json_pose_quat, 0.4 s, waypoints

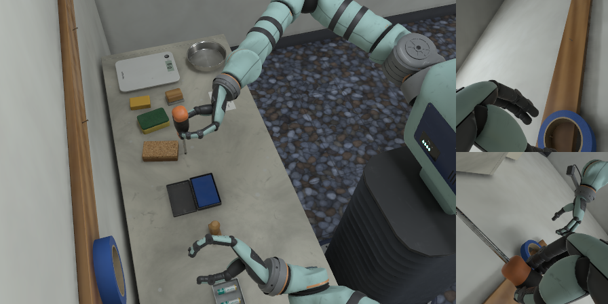R 639 -192 382, 100 8 -1, -8 98 -17, 23, tips 11 28 105, 19 62 108, 2 65 111. L 680 113 373, 100 -1 -6, -4 66 -75, 42, tips 13 -12 104, 18 -67 105, 4 -67 105. Camera 700 366 1038, -16 -57 -81, -96 28 0
{"right": {"position": [0.639, -0.192, 0.382], "rotation": [0.701, -0.089, 0.706, -0.031], "gripper": 0.023, "thumb": [0.011, 0.028, 0.105], "index": [0.019, 0.062, 0.108], "middle": [0.002, 0.065, 0.111]}, "left": {"position": [0.680, 0.113, 0.373], "rotation": [0.623, -0.296, 0.665, -0.287], "gripper": 0.042, "thumb": [0.013, -0.012, 0.104], "index": [0.018, -0.067, 0.105], "middle": [0.004, -0.067, 0.105]}}

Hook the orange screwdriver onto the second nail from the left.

{"right": {"position": [0.704, -0.168, 0.414], "rotation": [0.681, 0.053, 0.730, -0.031], "gripper": 0.008, "thumb": [0.012, 0.045, 0.099], "index": [0.019, 0.053, 0.107], "middle": [0.003, 0.056, 0.109]}, "left": {"index": [0.018, -0.066, 0.105], "middle": [0.004, -0.066, 0.105]}}
